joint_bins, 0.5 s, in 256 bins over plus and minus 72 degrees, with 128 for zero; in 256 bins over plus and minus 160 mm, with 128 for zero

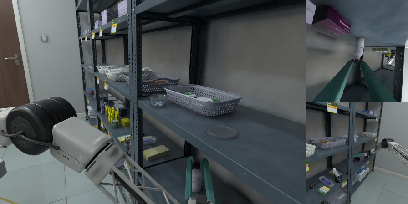R joints -1 74 54 -96 -93 51, 1135 423 149, -12 99 -5, -99 -12 0, 27. Torso joints 192. Camera 1171 -335 644, -30 91 -27, 95 32 1

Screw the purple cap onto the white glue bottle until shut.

127 121 131 116 138 132 0 128
